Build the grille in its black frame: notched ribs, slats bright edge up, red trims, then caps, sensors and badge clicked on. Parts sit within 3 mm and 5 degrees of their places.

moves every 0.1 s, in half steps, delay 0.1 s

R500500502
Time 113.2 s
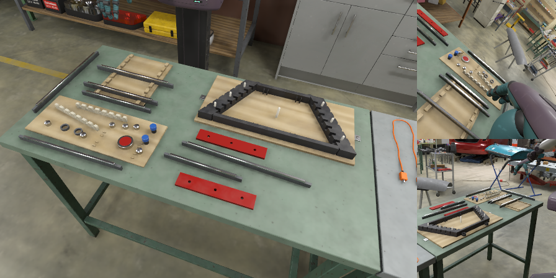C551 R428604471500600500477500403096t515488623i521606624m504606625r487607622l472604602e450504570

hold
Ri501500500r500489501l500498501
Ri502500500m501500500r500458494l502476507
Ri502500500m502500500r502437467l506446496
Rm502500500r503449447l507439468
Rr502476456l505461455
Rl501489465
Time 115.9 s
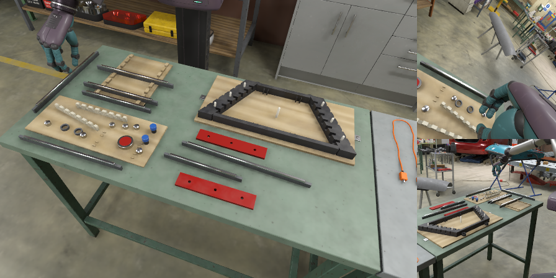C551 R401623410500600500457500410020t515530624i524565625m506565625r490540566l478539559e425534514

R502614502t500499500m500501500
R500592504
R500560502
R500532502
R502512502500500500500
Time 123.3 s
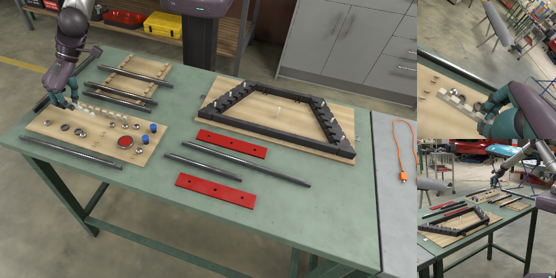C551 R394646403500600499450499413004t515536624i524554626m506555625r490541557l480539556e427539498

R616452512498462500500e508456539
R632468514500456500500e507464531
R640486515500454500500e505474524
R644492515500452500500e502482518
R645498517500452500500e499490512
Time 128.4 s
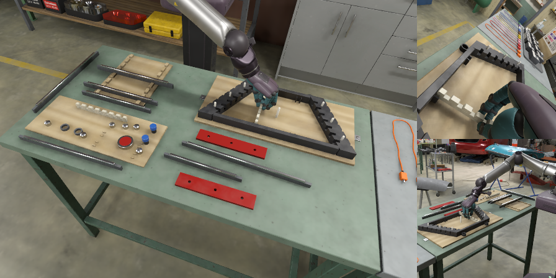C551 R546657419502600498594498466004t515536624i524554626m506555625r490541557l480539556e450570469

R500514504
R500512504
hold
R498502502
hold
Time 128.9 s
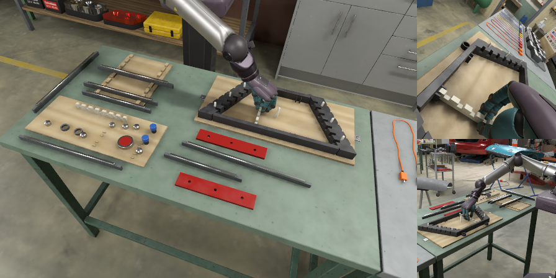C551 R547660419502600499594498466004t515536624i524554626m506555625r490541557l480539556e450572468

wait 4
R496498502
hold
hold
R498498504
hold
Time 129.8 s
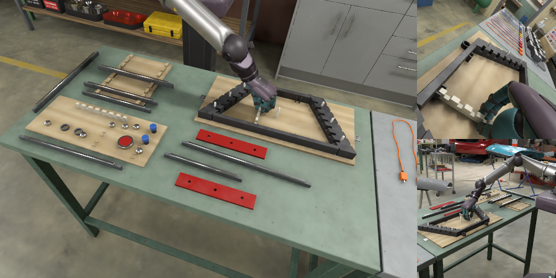C551 R546660419502600499594498466004t515536624i524554626m506555625r490541557l480539556e450572468

hold
Rt501507498i499496498m500496498l500499501
Rt500502500i500499500m500499500l500500501
Rt500498500i500502500m500502500l500501500
Rt500496500i500504500m500504500l500501499
Rt500494500i500509500m500507500r500500501l501500500
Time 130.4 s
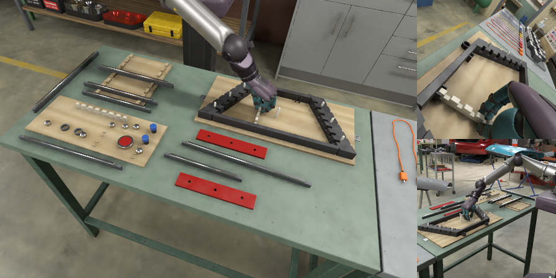C551 R546660419502600499594498466008t515534624i524557626m506557625r490541557l479539556e450572468

Rt500492500i500509500m500508500r500498503l500500502
Ri500506500r500499506
Rt500495500l500500502
Rt501497500l500500502
Rr500500502
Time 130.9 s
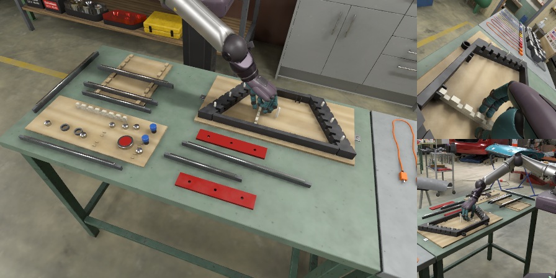C551 R546660419502600499594498466024t515526624i524565626m506565625r490540563l478539559e450572468

R500490502r500500502
R500468502
R494438503t500502500r500501502e489476509
R480410500500506500500t500503500
R456400499502514500500
R421414496502526500500t499502500
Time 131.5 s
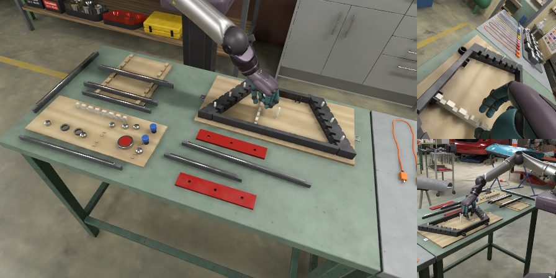C551 R545650418502600499594498465023t516527624i524565626m506565625r491540566l478539559e447564471

R389438496502536500500
R367466496502544500500
R359482495502546500500e441436567
R357494495500548500500e449442566
R356498493500548500500e459444565
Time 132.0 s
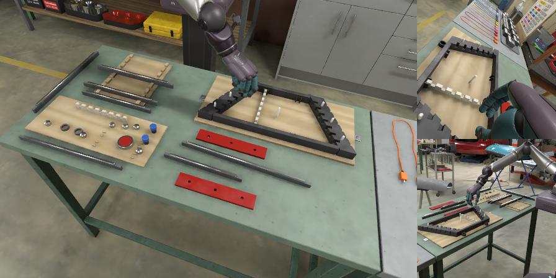C551 R521640417502600500581498441021t515529624i524565626m506565625r491540566l478539559e435549484

R354500493502548502500e468446562
R354498493502548502500e476448559
R354498493502548502500
R354498493500548500500
R355498495500548500500
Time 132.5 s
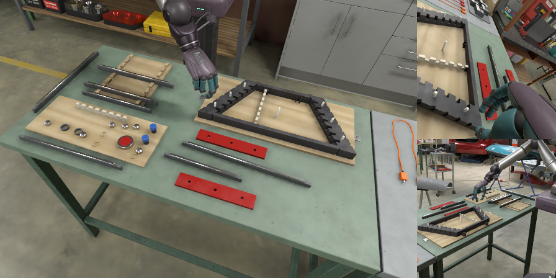C551 R491640414502600500556499417021t515529624i524565626m506565625r491540566l478539559e429539496

R355498495500548502500
R354498493500548502500
R354498493500548502500
R354498493500548502500
R356500493500548502500e498488516
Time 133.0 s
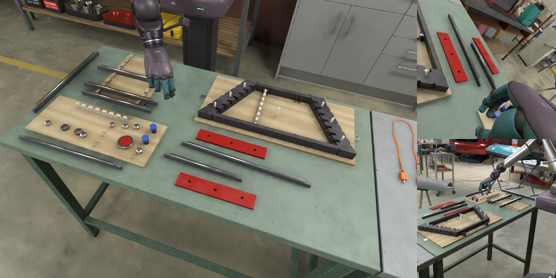C551 R461640412501600500524500403021t515529624i524565626m506565625r491540566l478539559e429532504

R354498493500548502500e497494512
R354500493500548502500e497498506
R354502493500548502500e502502498
R358508493500546502500e503506490
R367522494500544502500
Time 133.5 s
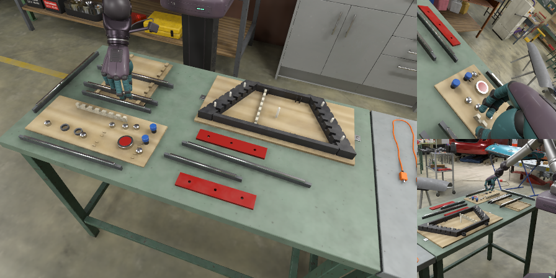C551 R431641410501600500490500400021t515529624i524565626m506565625r491540566l478539559e428532505

R383536494500540502500
R415548497500528500500
R450548499500518502500
R476534501
hold
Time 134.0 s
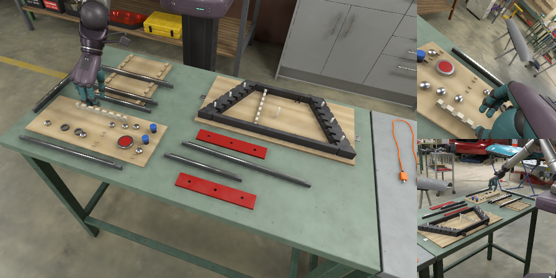C551 R412649409501600501469501405021t515529624i524565626m506565625r491540566l478539559e429536499

hold
hold
hold
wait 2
R502498502
hold
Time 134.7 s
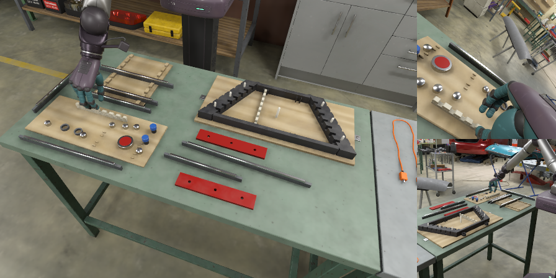C551 R412650409500600501468501405021t515529624i524565626m506565625r491540566l478539559e430537498

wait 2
R500514502t500499500i500501500m501501500
R500530504498500500500
R500544504
R502550504
R502544504
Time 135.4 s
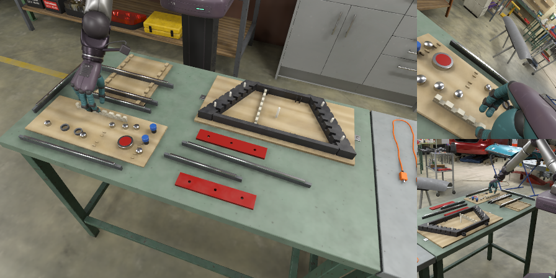C551 R412655409500600500468500405023t515528624i524566626m507566625r491540566l478539559e432539494

R502534502
R500520502
R500510502
hold
hold
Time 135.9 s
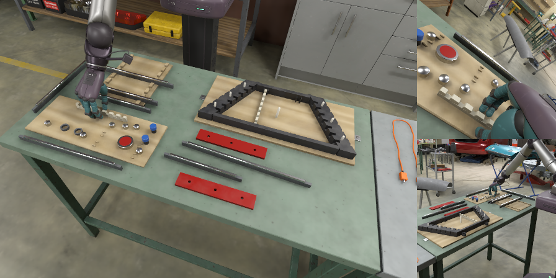C551 R412661409500600500468500405023t515528624i524566626m507566625r491540566l478539559e433541491

hold
Rt500505500i500494500m500494500
hold
Rt500505500i500493500m500494500
Rt500505500i500493500m500494500
Rt500504500i500493500m500494500
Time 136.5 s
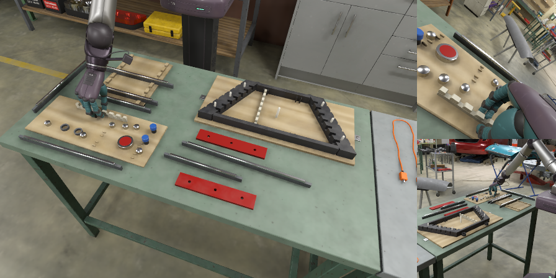C551 R412661409500600500468500405010t515534624i524558626m507559626r491540566l478539559e433541491

R500500502t500504500i500493500m500494500
Rt501500500i500497499m499494499
R500498502500500498500t501505498i499497498m499498498
R500490502t501510497i498496498m499497498r499500498l501500498
R500478502t501515495i498495498m500497498r500500497
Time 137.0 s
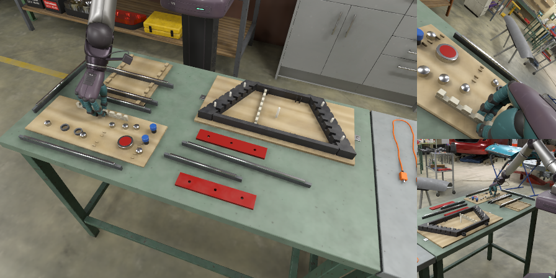C551 R412661409501600500468500405005t515535624i524554626m506555625r490540566l479539559e432542491

R500460502t501513496m500496498l501501497
R502448502i499493497m500495497r500500497
R500446502m499494497r500500497l500500498
R500452502l500500498
R500468502r500500497l500500498
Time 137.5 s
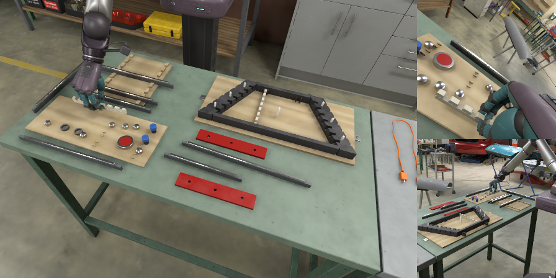C551 R412652409500600500468500405003t514536624i524554625m506555625r490540561l479540555e430537497

hold
Ri498494498r500500497l500501498
R500496502
hold
Ri499493498r499501499l500501498
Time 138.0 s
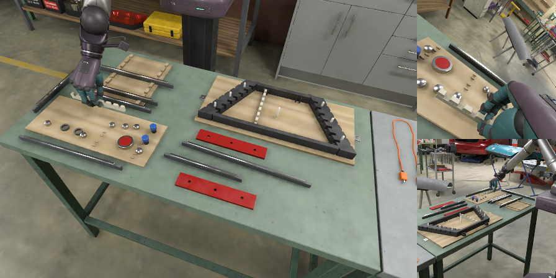C551 R412650409501600500468500405004t514536624i524554626m506555625r491540558l479541552e430536498

Rl501500502
hold
Rl501500502
Rl501500502
hold
Rr500500499
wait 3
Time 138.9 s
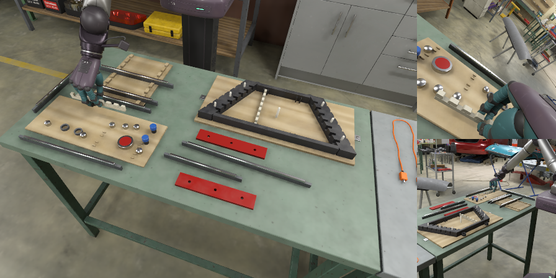C551 R412650409501600500468500405003t514536624i524554626m506555625r490541557l479541555e430536498

hold
R504476504498500500500
R514454503494496499500
R545438503494488499500
R581438503494478499500
R611452500496470498500
R631470500498466498500
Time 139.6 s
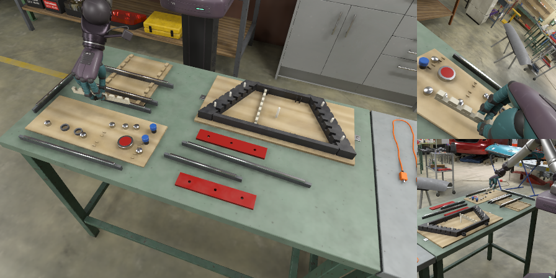C551 R420641409501600497475497403003t514536624i524554626m506555625r490541557l479541555e431530504

R639484499500462500500e516488500
R643494501500462500500e517494492
R643496501500462500500
R643498501500462500500
R643498501500462500500
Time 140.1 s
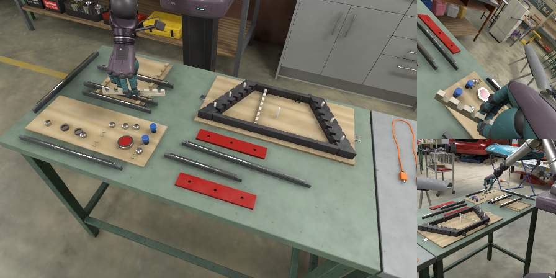C551 R448638409502600497501497400003t514536624i524554626m506555625r490541557l479541555e436528503

R643500501500462500500
R643500501500462500500
R643500501502460500500
R643500501502460500500
R643498499500462498500e506532459
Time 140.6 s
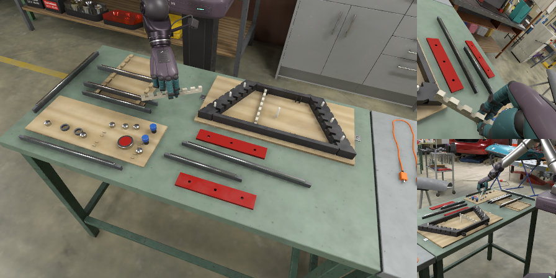C551 R478638409502600498528498404003t514536624i524554626m506555625r490541557l479541555e441530496

R641498501500462498500
R641498501500462498500
R641498501500462500500
R641498501500462500500
R643498501500462498500
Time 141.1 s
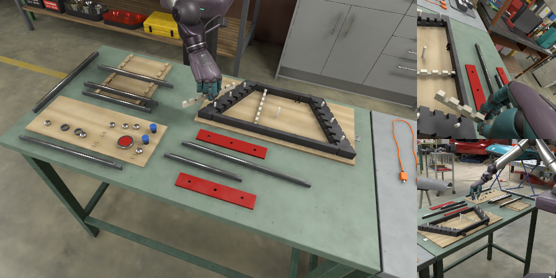C551 R507638409503600499553498415003t514536624i524554626m506555625r490541557l479541555e444537487

R643498501500462498500
R641498501500462498500e536568440
R641498501500462498500
R641498501500462498500
R641498501500462498500
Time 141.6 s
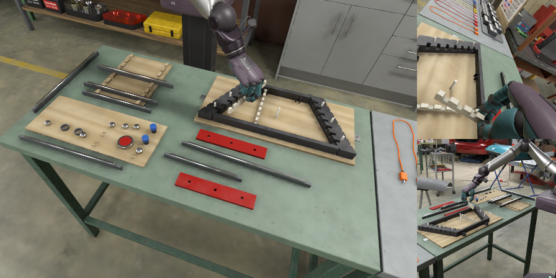C551 R537639409504600501574498433003t514536624i524554626m506555625r490541557l479541555e453550475

R641500501498462498500
R639506501498462498500
R631520500500464498500e588590454
R619534501500466498500e587592463
R587544503500476498500e569580473
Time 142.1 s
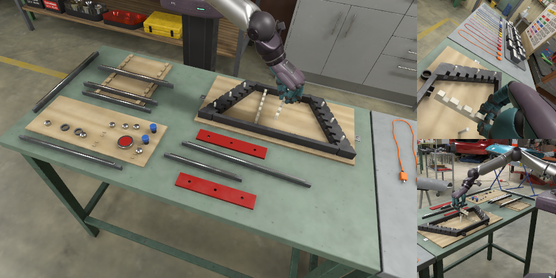C551 R566640408504600502589497455003t514536624i524554626m506555625r490541557l479541555e470567465

R553548502e546562483
R523534504498494500500e523538492
R508518503e510520497
Re504508500
R498500502500500498500
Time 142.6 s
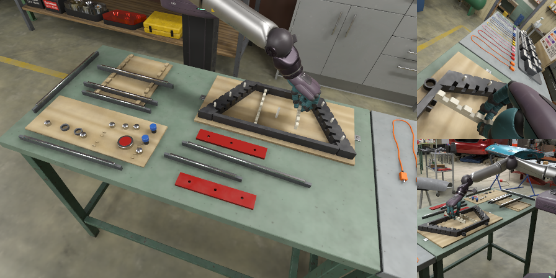C551 R575648409504600502593497463003t514536624i524554626m506555625r490541557l479541555e475574463

R498498502
hold
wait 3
R496498502
hold
hold
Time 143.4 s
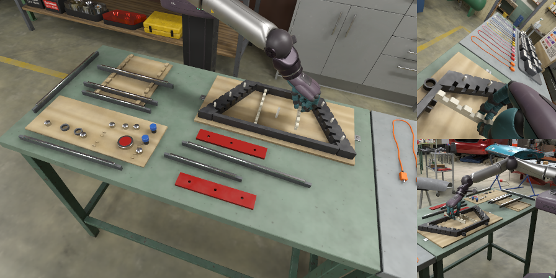C551 R575648409505600502593496463003t514536624i524554626m506555625r490541557l479541555e475575463

R498496504
hold
hold
hold
R498500502496500502500
R498506502492500503500
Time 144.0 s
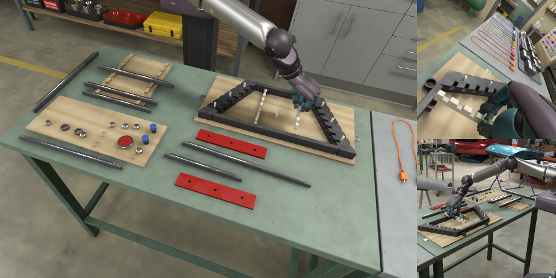C551 R575648409505600502593496463003t514536624i524554626m506555625r490541557l479541555e475574463

R498510504488500503500
R499512506488500503500
R498512504
R498512504
R498512504
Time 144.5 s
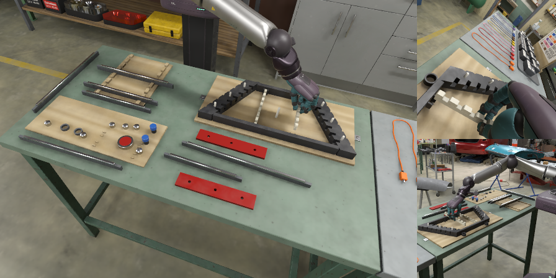C551 R575650409502600496593496464003t514536624i524554626m506555625r490541557l479541555e475572464

R501512506
R501510508
R501510506
R498510504502500500500
R498512502
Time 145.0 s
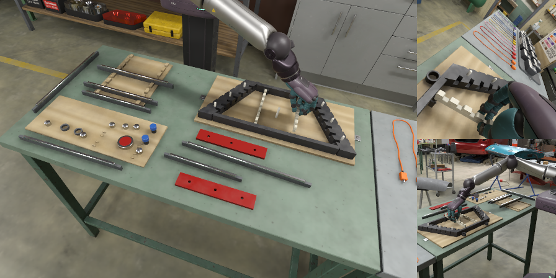C551 R575653409502600495593496464003t514536624i524554626m506555625r490541557l479541555e476573463

R498512502504500498500
R498512502504500498500
R498512500506500497500
R498512500506500497500
R498512500508500497500
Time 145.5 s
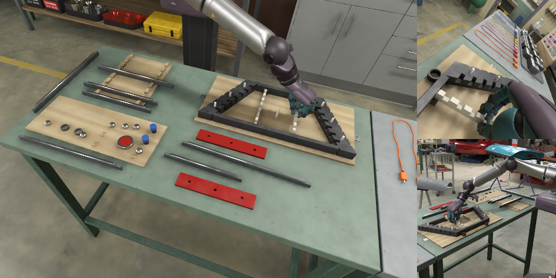C551 R575656409503600499593496463003t514536624i524554626m506555625r490541557l479541555e476577463

R498512500
R498512500
R498514502
R500510504
R498506504
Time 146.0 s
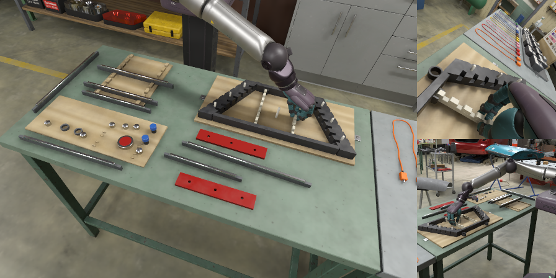C551 R575659409504600502593497463003t514536624i524554626m506555625r490541557l479541555e476580462

hold
R498500502
hold
hold
Rt501509497i499495498m500495498l500499501
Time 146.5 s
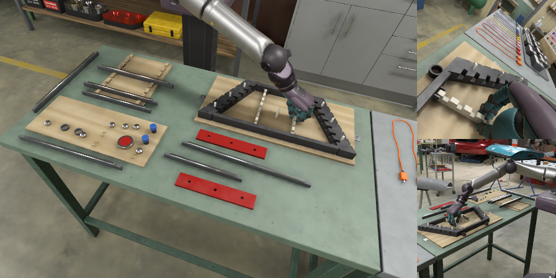C551 R575660409504600501593496463003t514536624i524554626m506555625r490541557l479541555e476581462

Rt500504499i500498499m500498499
Rt500499500i500501500m500501500l500501500
Rt500497500i500503500m500503500l500501500
Rt500495500i500505500m500505500
Rt501492500i499512500m500509500r500499502l500500501
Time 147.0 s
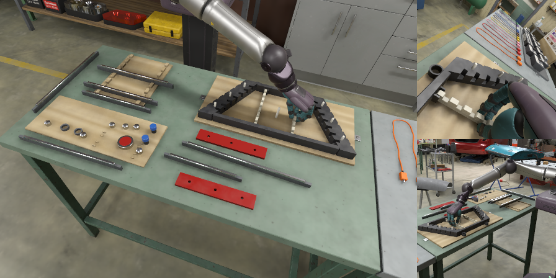C551 R575660409504600501593496463008t514534624i525556626m506557625r490541557l478541555e476581462

Rt501495500i499509500m500507500r500499506l500500502
hold
R498494502i500500499r500500503l500500502
R498476502t500501500r500500502
R498452502r500500502
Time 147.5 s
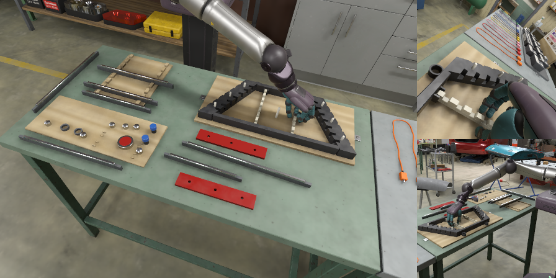C551 R575660409504600502593497463022t515528624i524565625m506565625r490540563l478541557e476580462

R492420499500504500500r500500502l501499501
R481400492500510500500r500500502
R459406478502522500500r500500502
R440428466502532502500l500499501e473438515
R425456456502542502500e473446515
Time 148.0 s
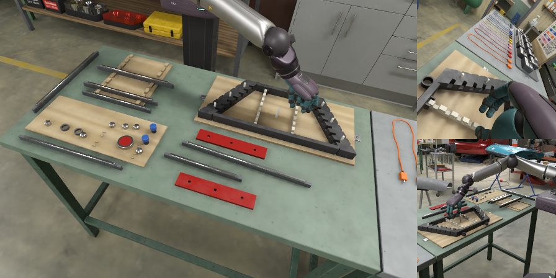C551 R571644407504600502590497457021t515529624i524564625m506565625r490540566l479540559e472568465

R416476451502546502500
R414490451500548502500
R414494449500548502500
R414496451500548502500
R414498449500546502500
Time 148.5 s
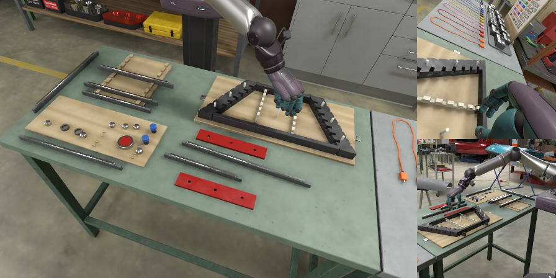C551 R554640396504600502571498430021t515529624i524564625m506565625r490540566l478539559e468557468

R414498449500546502500
R414498449500548502500
R414498451500548502500e511480507
R416496451500548502500
R414498449500548502500
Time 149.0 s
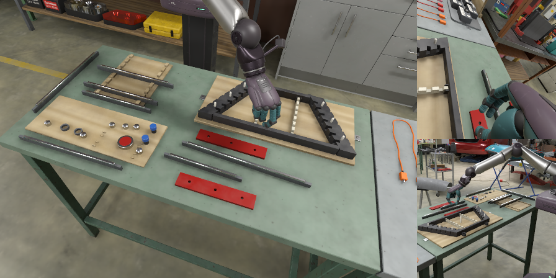C551 R537640385503600501544500410021t515529624i524564625m506565625r490540566l478539559e469552471

R414498449500548502500
R414498449500548504500
R414496451500548504500
R416496451498546502500
R416498451498546502500
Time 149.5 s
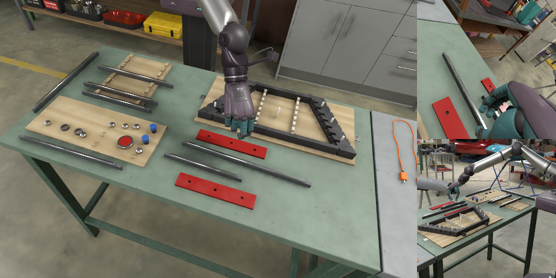C551 R520640373502600501511501401021t515529624i524564625m506565625r490540566l478539559e473551470

R414502449498548502500
R414506449500548502500e514542482
R419520452500546502500e514556476
R425534456500542502500
R442546468498532502500
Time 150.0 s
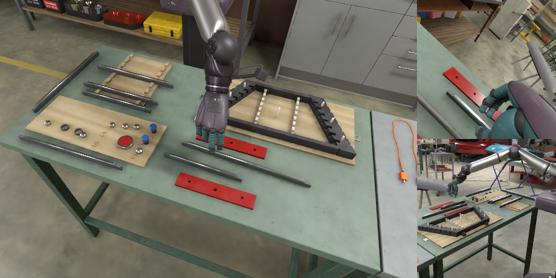C551 R502642362501600501478501403021t515529624i524564625m506565625r490540566l478539559e476559467

R462550480498520502500
R481536492
R492520499
R496506502500502500500
hold
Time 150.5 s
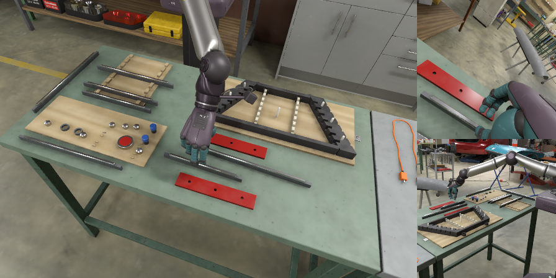C551 R496650358500600500466501406021t515529624i524564625m506565625r490540566l478539559e478566465

hold
hold
R500512504t500502500m500499500
R500528504498500500500t500506499i499498500m500497499r500500498l501500499
R498544504t500502500i500500501m500499500r500501500l501500500
R498550502t500505499i500498500m500497499r500500499l501500499
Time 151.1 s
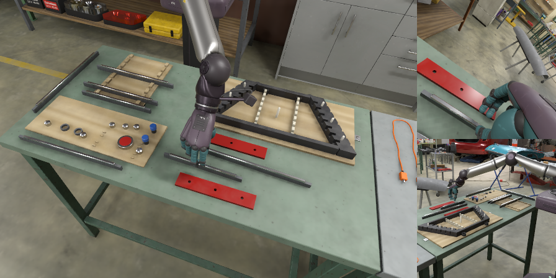C551 R496653358500600500466500406016t515532624i523564625m506563625r490540565l479539559e479568464

R498544502t500499500i501500500m501500500r500500501l500500501
R500534502i500499500
R500520504t500497501m500501501
hold
hold
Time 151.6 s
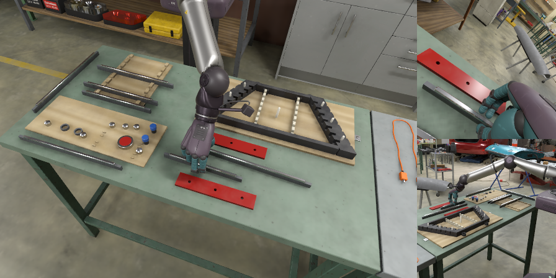C551 R496661358500600500466500406017t515531624i524563626m506563625r490540566l479539560e480572463

hold
hold
R498498502500500502500t500506500i500495500m500494500
hold
R498498504i500494500m500494500
Rt500505500i500494500m500494500
